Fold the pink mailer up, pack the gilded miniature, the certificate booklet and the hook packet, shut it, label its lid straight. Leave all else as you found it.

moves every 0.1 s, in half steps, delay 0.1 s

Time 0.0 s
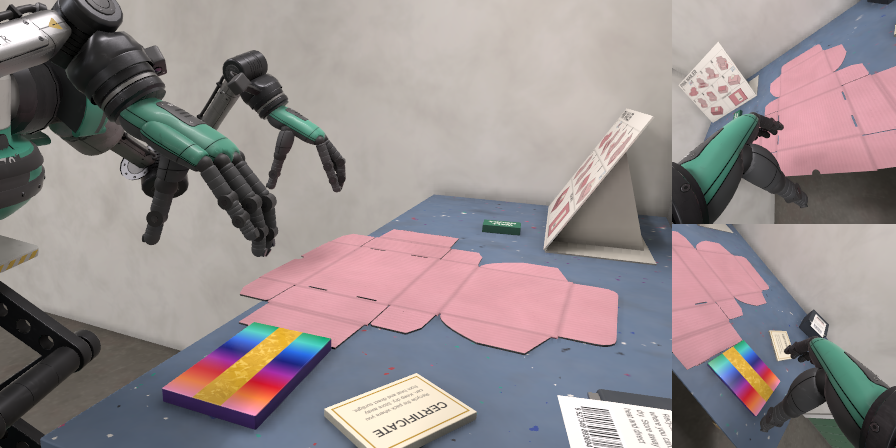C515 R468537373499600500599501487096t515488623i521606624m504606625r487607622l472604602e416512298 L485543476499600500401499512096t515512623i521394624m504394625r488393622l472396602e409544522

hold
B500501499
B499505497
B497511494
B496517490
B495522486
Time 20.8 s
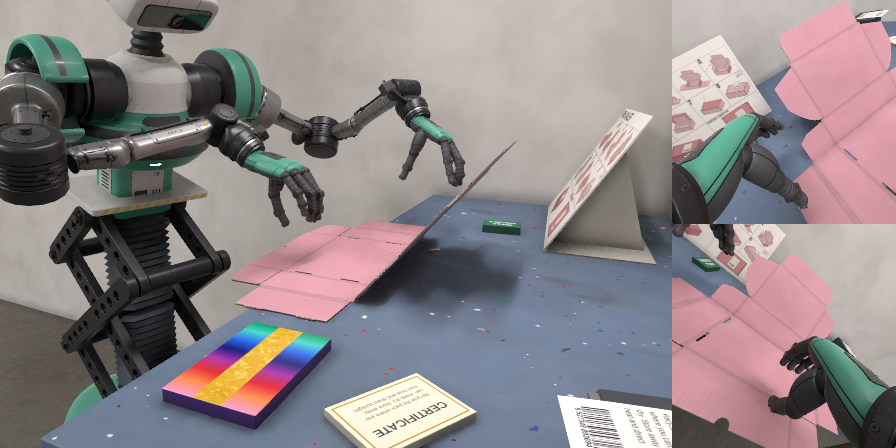C515 R483559481525596490589473463050t515514624i521579626m504579625r488580622l473582609e392528431 L549547527484596475420502560096t515513623i521394624m504394626r488393622l472396602e489535616

L500500500
hold
hold
hold
L496498500
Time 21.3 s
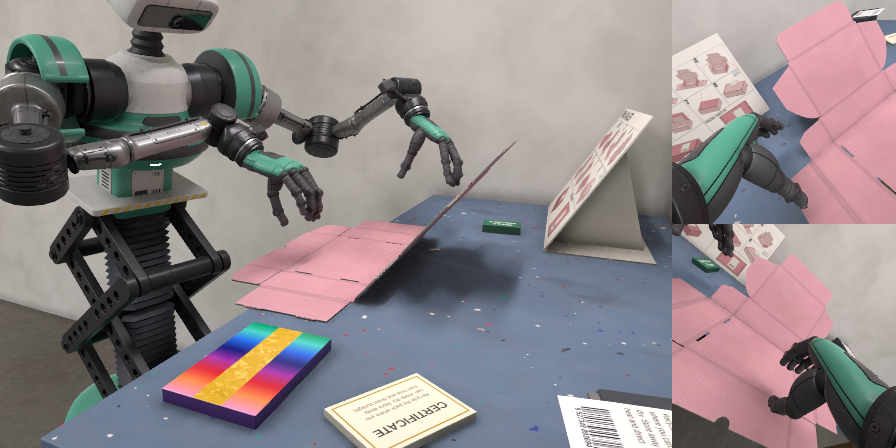C515 R483558481525596489589472463050t515514624i521579626m504579625r488580622l473582609e392528431 L548547527482596477421500561096t515513623i521394624m504394626r488393622l472396602e490534615

hold
hold
hold
B500498501
B497489506
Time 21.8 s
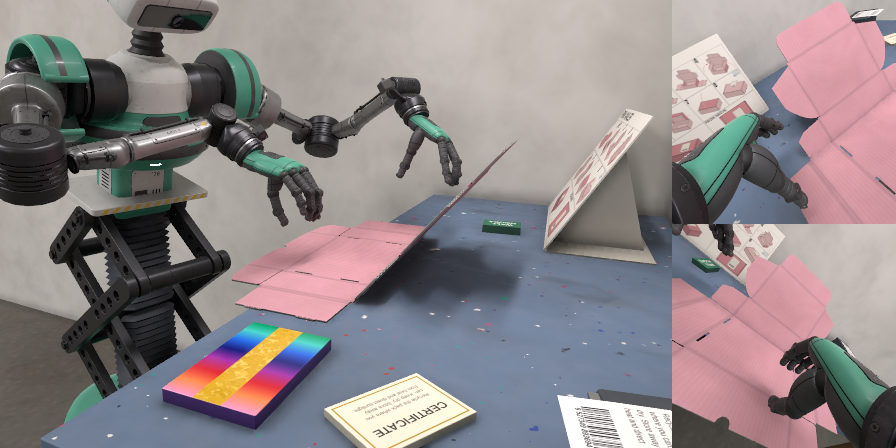C515 R483558481525596489589472463050t515514624i521579626m504579625r488580622l473582609e392528431 L547547527482596477421500561096t515513623i521394624m504394626r488393622l472396602e489534616

B494476513
B491465519
B491461521
B492466518
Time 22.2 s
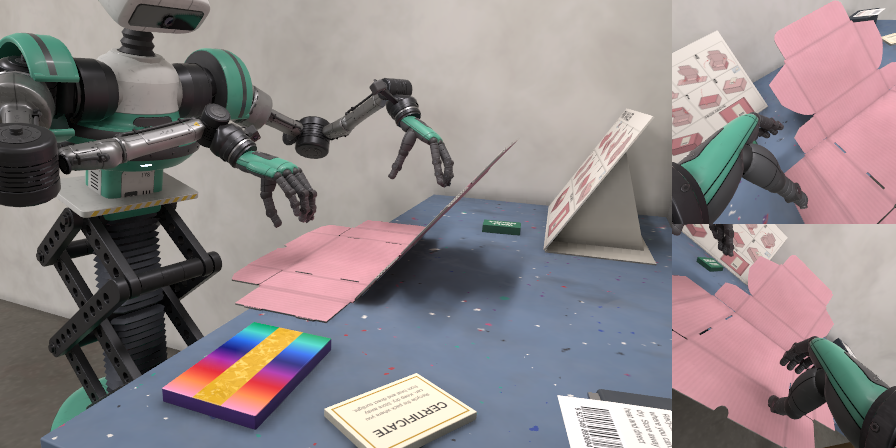C515 R478559480525596490590473466050t515514624i521579626m504579625r488580622l473582609e389528426 L541547528482595476419500558096t515513623i521394624m504394626r488393622l472396602e480534614

B495479512
hold
hold
hold
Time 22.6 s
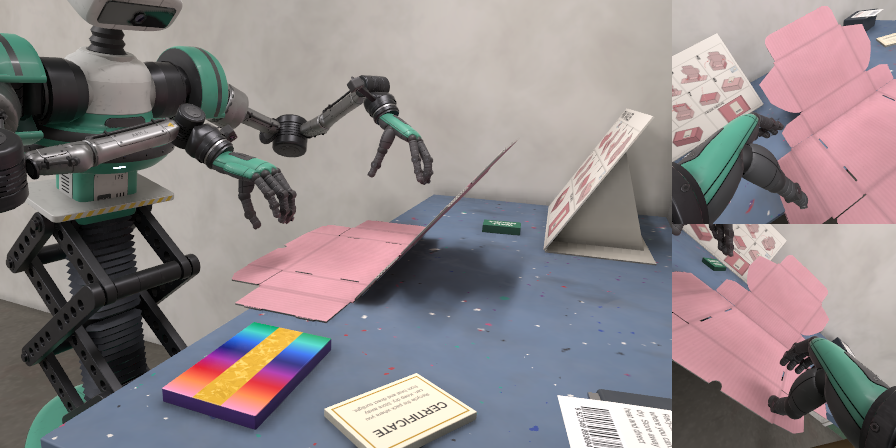C515 R471558476527596491591472469050t515514624i521579626m504579625r488580622l473582609e385528420 L532546527484596476417500555096t515513623i521394624m504394626r488393622l472396602e469534611

hold
hold
hold
hold
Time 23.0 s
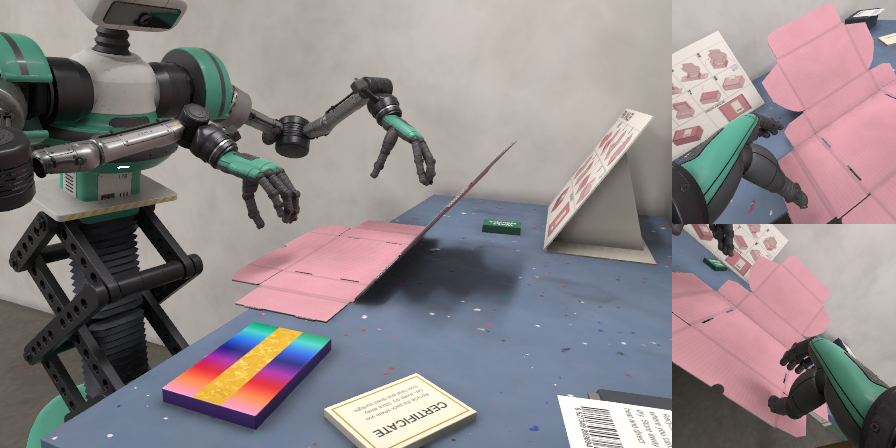C515 R472558477526596491591472469050t515514624i521579626m504579625r488580622l473582609e385528421 L533547528484596476417500555096t515513623i521394624m504394626r488393622l472396602e470534612

hold
hold
hold
R496502505500500496500 L495500491501508498500t500496502i500502501m500502500r500502500l500501501
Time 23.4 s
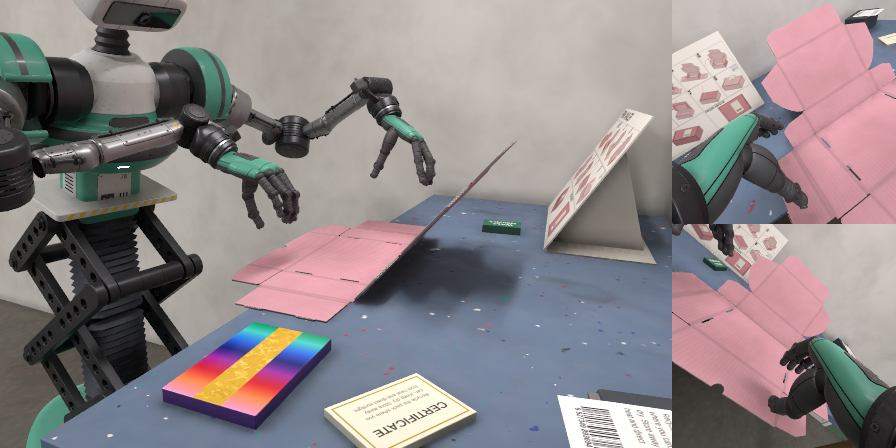C515 R472559477526596491591472469050t515514624i521579626m504579625r488580622l473582609e385528420 L533547528484596476417500555096t515513623i521394624m504394626r488393622l472396602e469534612

R494504513497500492500 L489500482503520495500t500490501i500508501m500507499r500508500l500505503
R488510521493498486500 L480502467505536489500t500488501i500511501m500511500r500512500l500508504
R485512526492498479500 L474502452507548486500t500488500i500513500m500512500r500512500l500508504
R482516529493498477500 L469504444508556484500t500487500i500512500m500512500r500512500l501508504
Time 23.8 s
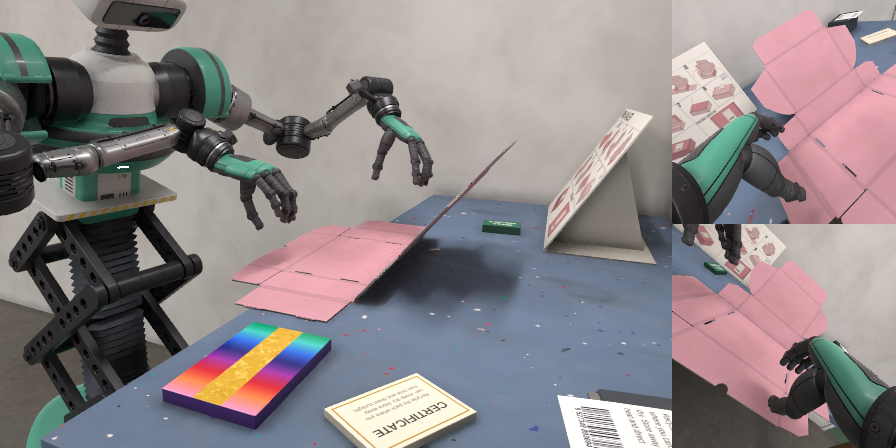C515 R471559480532594489589466470050t515514624i521579626m504579625r488580622l473582609e385530421 L531547524484597480426502567087t515504624i521402626m504401625r488400622l472400605e471535610

R483518532494498475500 L467502443508560484500t500487500i500512500m500512500r500512500l501507503
R485524528493498477500 L467504443508562484500t500493500i500511500m500512500r500512500l501509502
R488532521493498481500e496520509 L467504443508562484500t500494500i500505500m500505500r500505500l500510501
R492538512496496485500e491516505 L467508443508560484500t500496500i500504500m500505500r500505500l500505500
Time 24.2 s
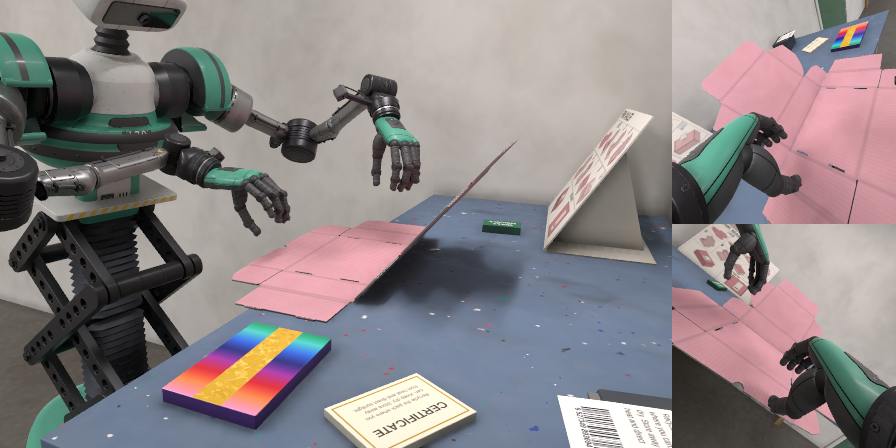C515 R468563486548586485582450474050t515514624i521579626m504579625r488580622l473582609e384536423 L524548512490599492461504592058t515489624i521417625m504415625r488416622l473410609e476536600

R497542505497496488500e488516503 L469512444508558484500t500491500i500504500m500502500r500502500l499504500
R500546500498496490500e488518503 L474526448506548487500t500499500i500502500
R504542497497496492500e489514504 L480540453503538493500t500493500i500504500m500503500
R511532494498498495500e495508502 L486558460502528496500t500503500i500499500m500501500
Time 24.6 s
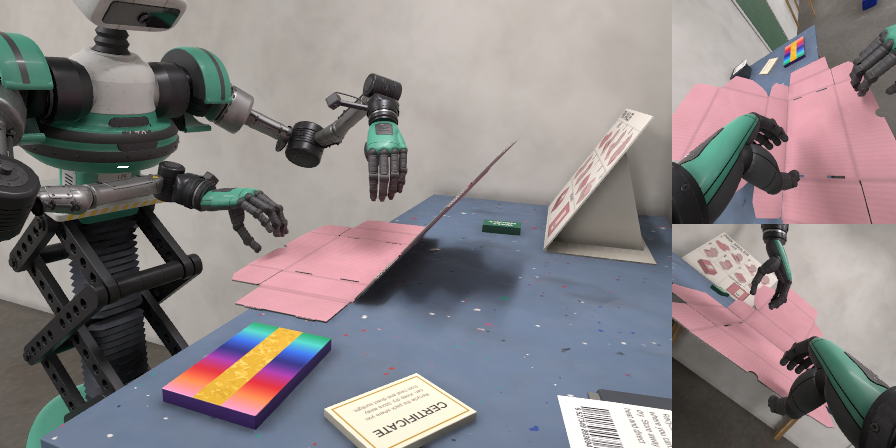C515 R468572487557581484578441477050t515514624i521579626m504579625r488580622l473582609e382539424 L518551501499600500502500600047t515483624i521422625m504420625r488420622l472418609e480537588

R522520490498500495500 L490566464499522497500t500502500
R530510488499500497500 L494568471500516500500
R534500485 L495560478500512500500
R531496486 L495550487500508500500
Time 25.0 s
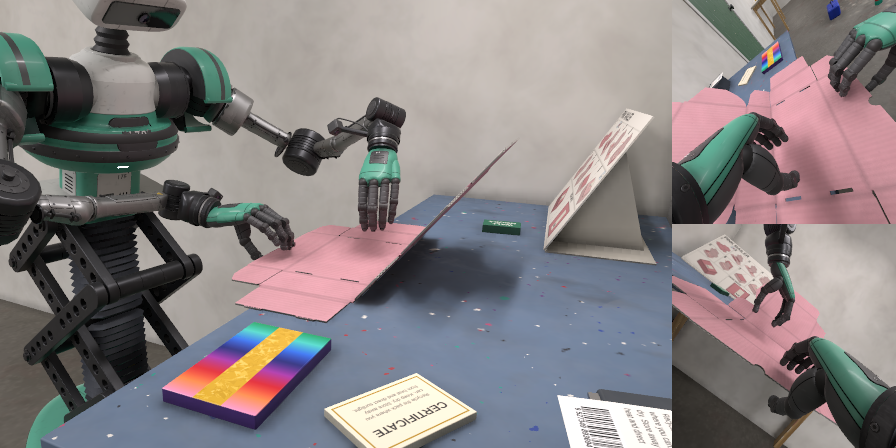C515 R472577485560579483576438479050t515514624i521579626m504579625r488580622l473582609e382540425 L516565493500600501520499598049t515485624i521421625m504421625r488420622l472418609e479541581

R522498490 L498542495
R511498496 L500536500
L500532500
L499528502
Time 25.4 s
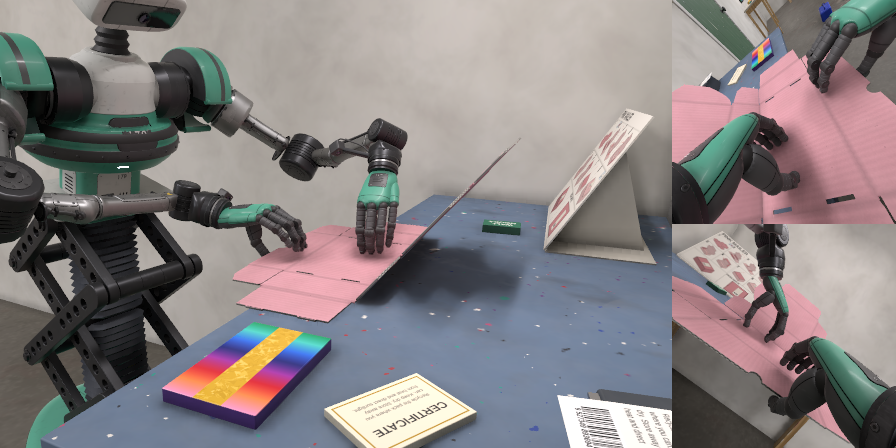C515 R477576483559579483576438479050t515514624i521579626m504579625r488580622l473582609e383540425 L516574491500600500523500597049t515486624i521421625m504421625r488420622l472418609e478544580

L499532502
hold
hold
Li500498501
Lt500499501m499498501
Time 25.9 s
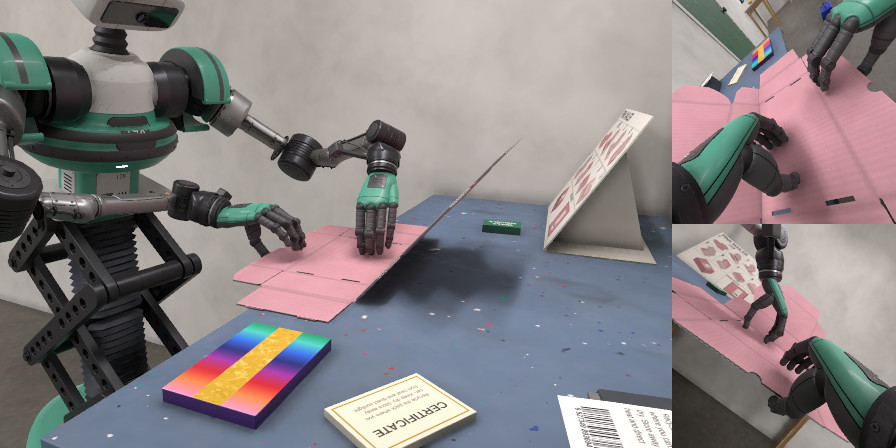C515 R476576483560578483576438479050t515514624i521579626m504579625r488580622l473582609e383539425 L516574491501600500523500597050t515487624i521422625m504422625r488420622l472418609e478544579

hold
Lm499498500
R506502496 Lt501499501i501497500
R508502497
hold
Lt500499500i500497500m501501500
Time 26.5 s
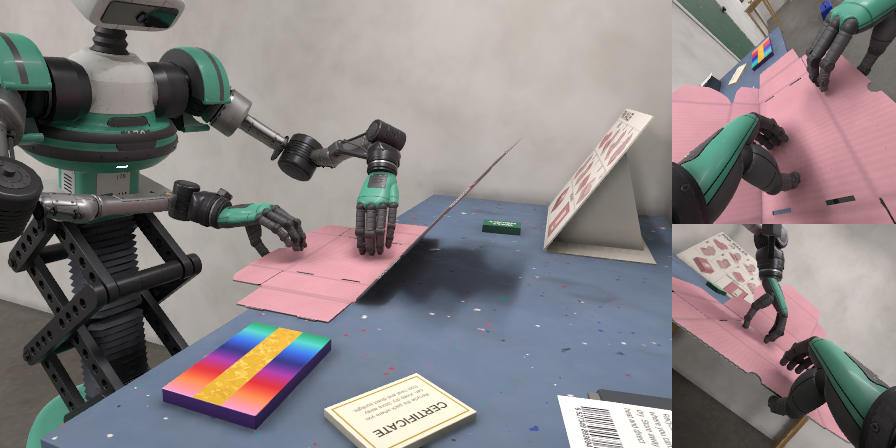C515 R477576483560578483576438479050t515514624i521579626m504579625r488580622l473582609e383540425 L516574491501600500523499597050t515486625i521422625m503420625r488420622l472418609e478544579

L499534502
hold
R504498497t501500500 Li500496501
R505490498 Lt500498501
R505478498e505484494
R507464499t500501500e509480491 Li500495501
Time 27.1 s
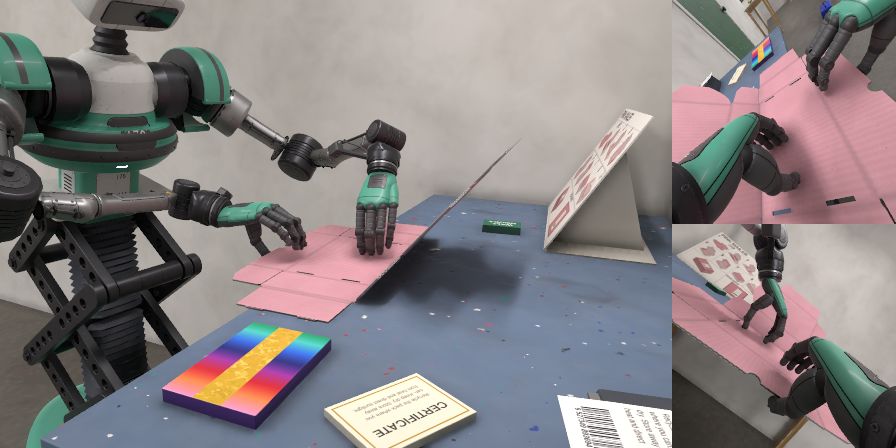C515 R477575483560578483576438479051t515513624i521579626m504579625r488580622l473582609e383539425 L516574491501600500523500597050t515486624i521422625m504420625r488420622l472418609e478544579

R511456496t500502500e509478491
R516454494t500503500 Lt500498500
R524452491t500505500
R530456488 Li500494501
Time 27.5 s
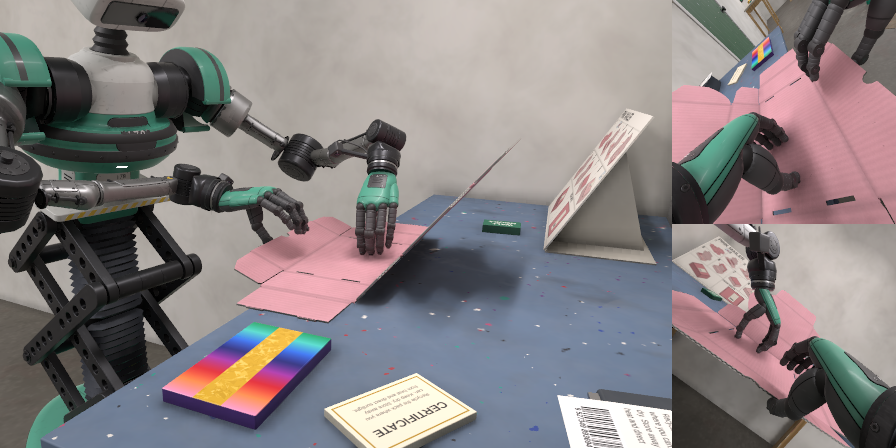C515 R478567482560578483575438479054t515511624i521579626m504579625r488580622l473582609e385535424 L516574491501600500523499597050t515486625i521422625m504421625r488420622l472418609e478544579

R536462484t500507500
R542470482e514476498
R547480480t500511499e516478499
R550490477t500512499e514484502 Li501494500
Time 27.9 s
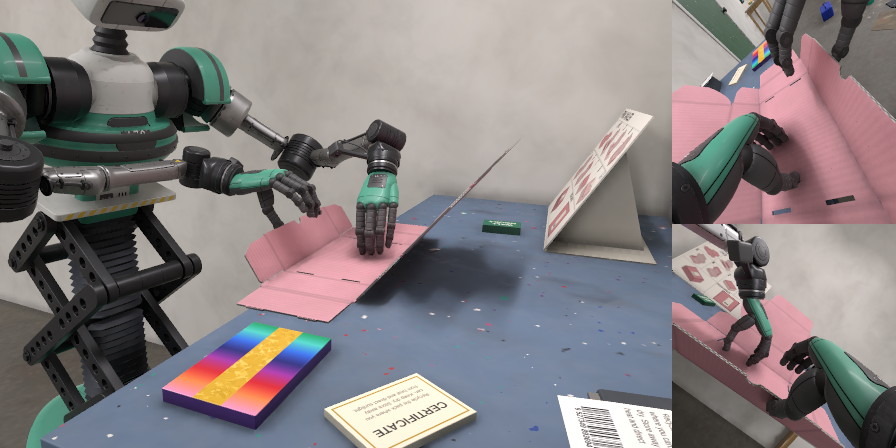C515 R485559480560578483576438479056t515508625i521579626m504579625r488580622l473582609e387531423 L516574491501600500523500597050t515486625i521422626m504421625r488420622l472418609e478544580

R550500477t500513499e514492504
R548506478t500513499 Lt501498500
R540512481t500513499 L500532500i501494500
R529512485t500512499
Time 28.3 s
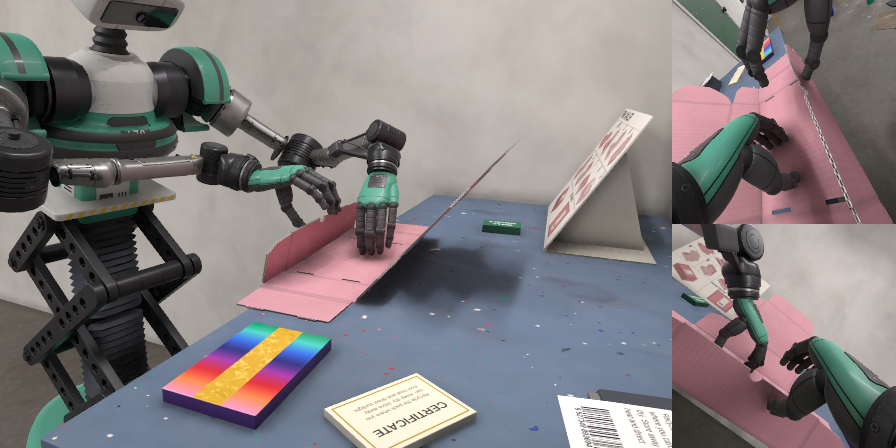C515 R494558476559579483576438479053t515512624i521579626m504579625r488580622l473582609e390529424 L516574491501600500523500597050t515485624i521421625m504421625r488420622l472418609e478544579

Rt500510499
R504508497
R490504502t500506499 Lt500499500
R477502507t500503500
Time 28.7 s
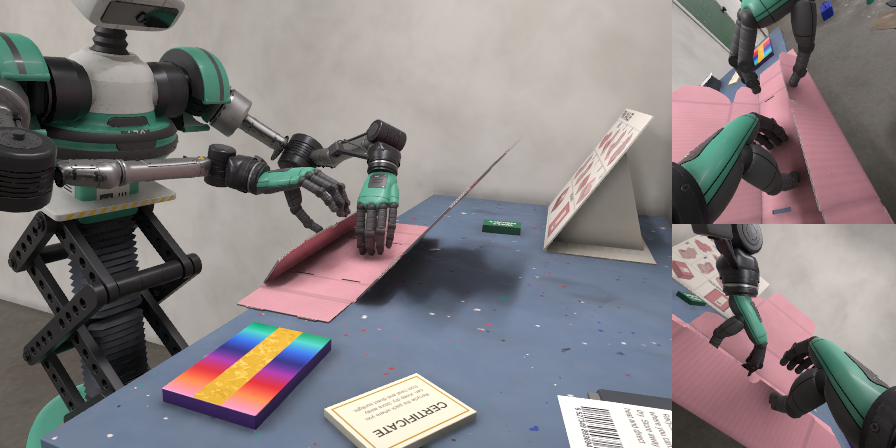C515 R497558475560579483576438479046t515518624i521579626m504579625r488580622l473582609e391529425 L516574491501600500523500597050t515485624i521421625m504421625r488420622l472418609e478544579

R463504509t500501500e484500488 Lm499500500
R452510508t500499500 Li500494501
R447516504t500497501
R449522500t499496501
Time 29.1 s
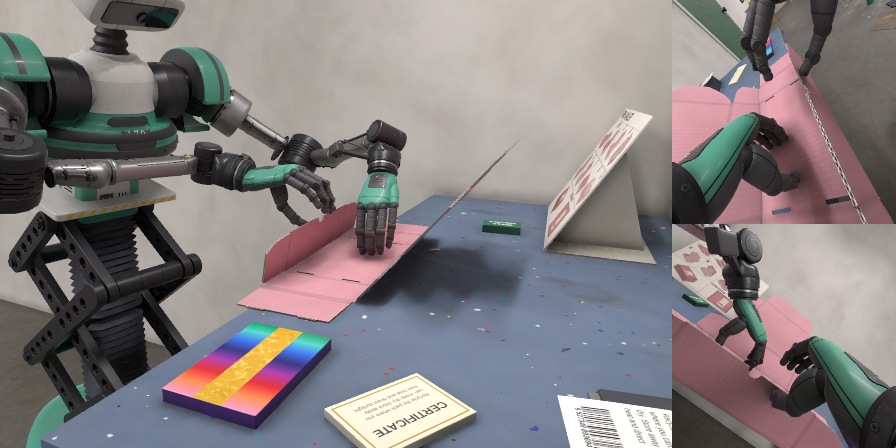C515 R489557477560578483575438479043t515521624i521579626m504579625r488580622l473582609e388529423 L516574491501600500523500597050t515486624i521421625m504421625r488420622l472418609e478544579

R457522498t499496501
R470518497t499496500 Lt499498501
R483512499t500497500 Li499493500m501500500
L499532502
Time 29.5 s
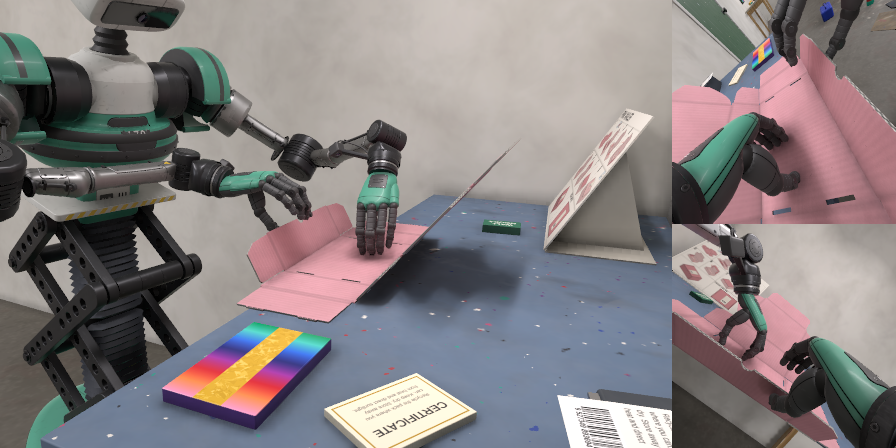C515 R480560477560578483575438479047t515517625i521579626m504579625r488580622l473582609e382532420 L516574491501600500523500597050t515486624i521421625m503421625r488420622l472418609e478544579

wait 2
L500532500499500502500t500499501i500494501
hold
R505504498 Lt500499500
R505506498 Li501495500
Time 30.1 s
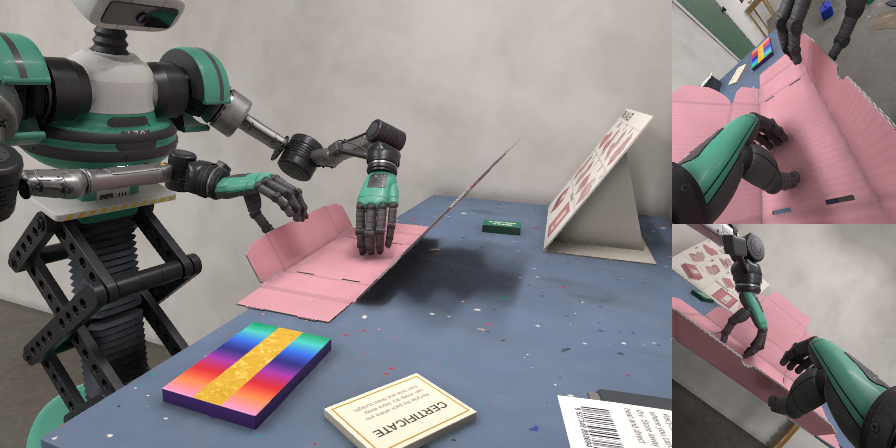C515 R478561477560578483576438479049t515515625i521579626m504579625r488580622l473582609e381532420 L516574491501600500523500597050t515485625i521420626m504421625r488420622l472418609e478544579

hold
Lt500499500i501496500
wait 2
R500506487500496500500e487488490
R494508471500492500500 Li500497500
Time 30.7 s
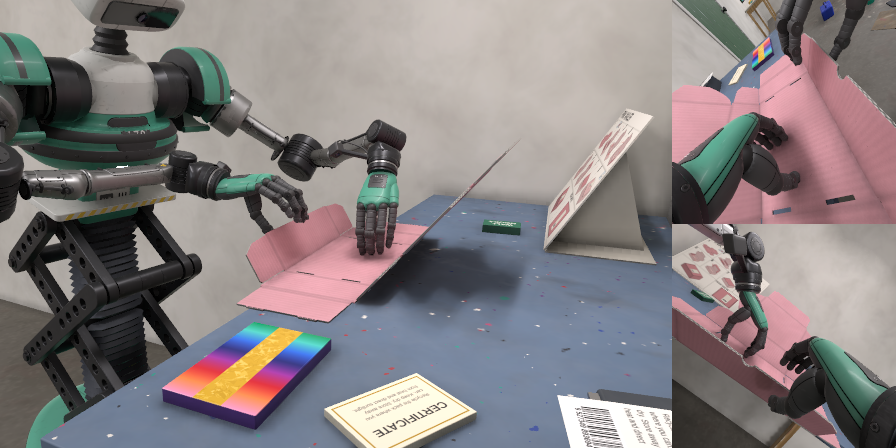C515 R478562477560578483576438479049t515515625i521579626m504579625r488580622l473582609e381532420 L516574491501600500523500597051t515486624i521419625m504421625r488420622l472418609e478544580

R485514447501488498500
R478518428501484498500
R476520418501480498500e404466464 Lt499500501i500498501
R479520417500480500500e410464471
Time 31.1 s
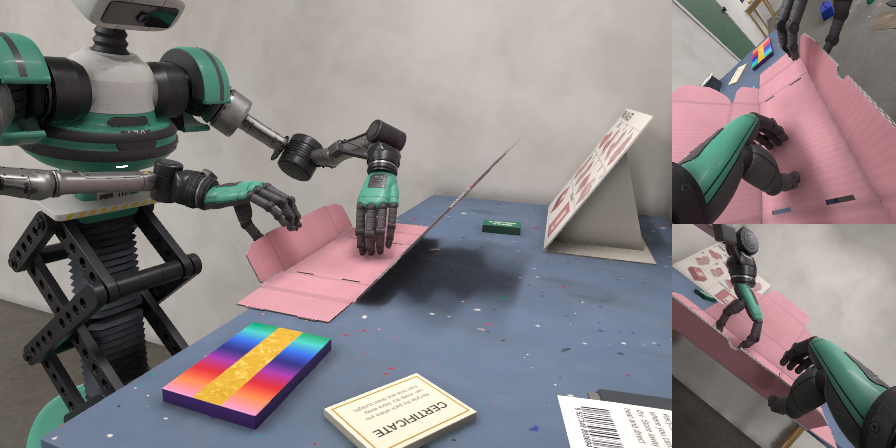C515 R475564468562578488576437485049t515515625i521579626m504579625r488580622l473582609e369528414 L516574491501600500523500597051t515486624i521420625m504421625r488420622l472418609e478544579

R493514426500482504500e435466483
R510502441501486507500e468466489
R532488460501490512500 Li501497500
R549482476500492518500 Lt499499500
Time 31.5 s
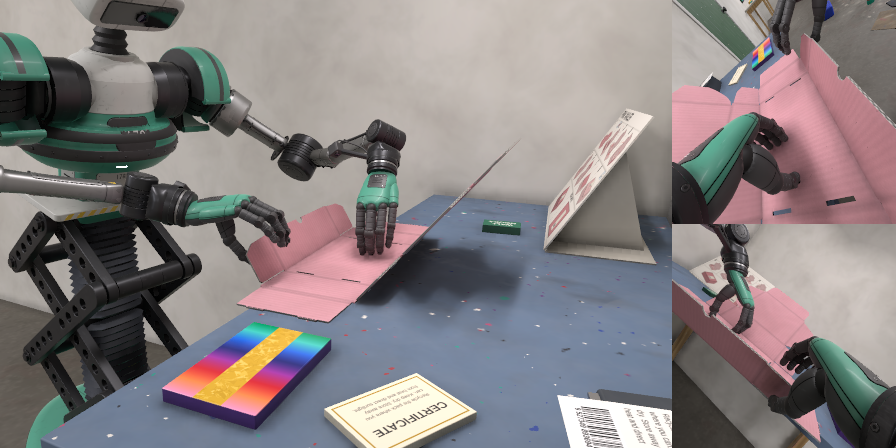C515 R472566453562579496579438495050t515515625i521579626m504579625r488580622l473582609e355521410 L516574491501600500523500597051t515486625i521421626m504421625r488420622l472418609e478544580

R559478492501492522500
R560480504501490522500 Li501498500
R557484520500492524500
R552488531500496524500e581430520
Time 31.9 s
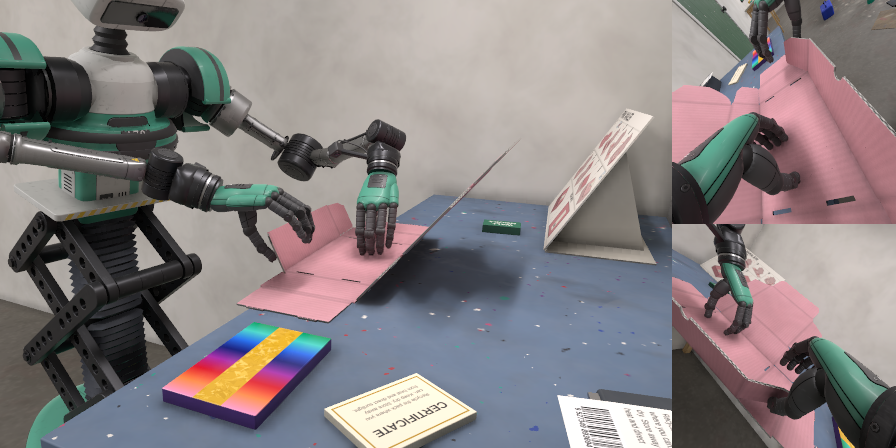C515 R482562451550587500587450501052t515512625i521579626m504579625r488580622l473582609e366510409 L516574491501600500523500597051t515486625i521420625m504421625r488420622l472418609e478544579

R541492544502506525500t500503499 Lt499498500
R532500550501516527500
R519514553502526529500
R509520551503532528500t502502500
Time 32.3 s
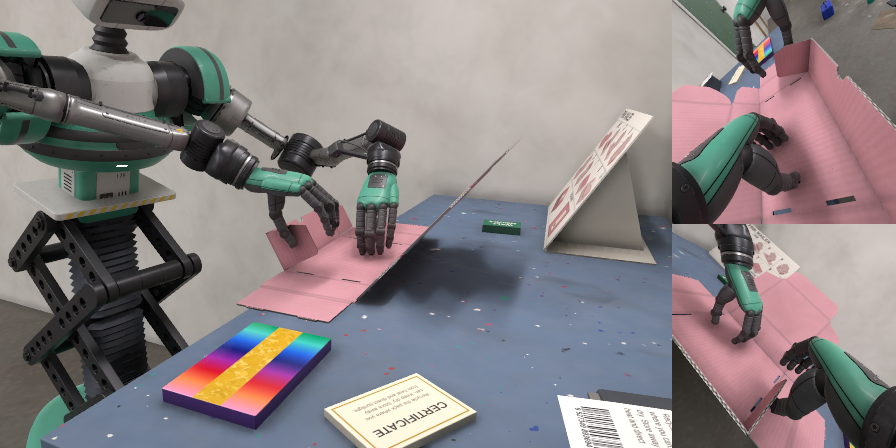C515 R490560459533594500594467497051t514514624i521579626m504579625r488580622l473582609e382498415 L516574491501600500523500597051t515486624i521420625m504421625r488420622l472418609e478544579

R499524546502530523500t502502500
R492526536502524519500 Li500499500
R494520522503516512500t503500501e526498519
R498512508
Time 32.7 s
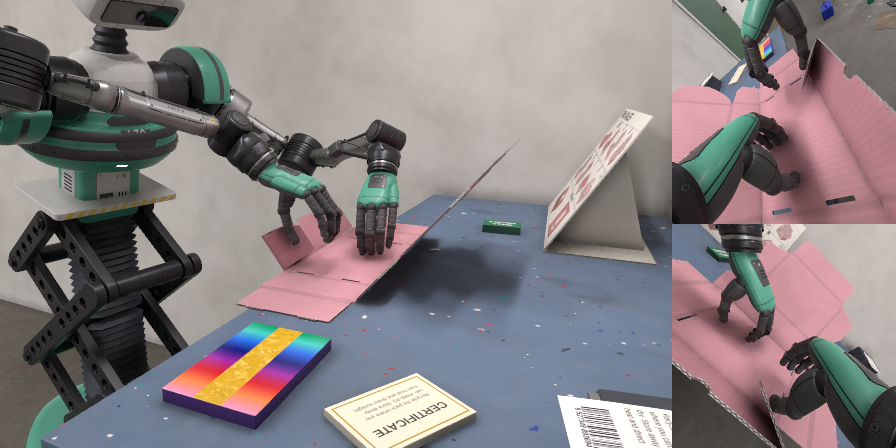C515 R489564467518598496596482479048t514516624i521579626m504579625r488580622l473582609e395497422 L516574491501600500523500597051t515486624i521420625m504421625r488420622l472418609e478544579

R504502495500498500500 Lt499498500i500500501
R507494486499490493500t501498500
R510486469498482486500
R509482453497474479500
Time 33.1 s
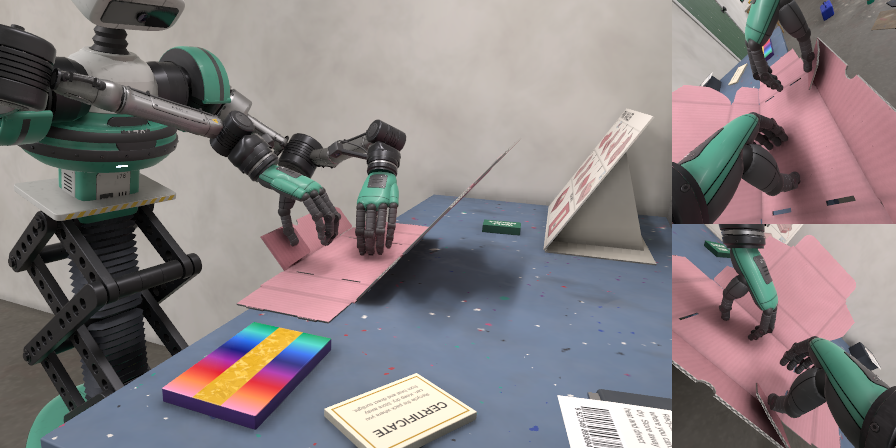C515 R488565469515599496596484476048t516516625i521579626m504579625r488580622l473582609e395496422 L516574491501600500523500597051t515486624i521420625m504421625r488420622l472418609e478544579

R499484440497472474500t500498500
R487490434499476473500t499499500
R482500430504486482500e428514466 Lt499497500
R486506425507498494500
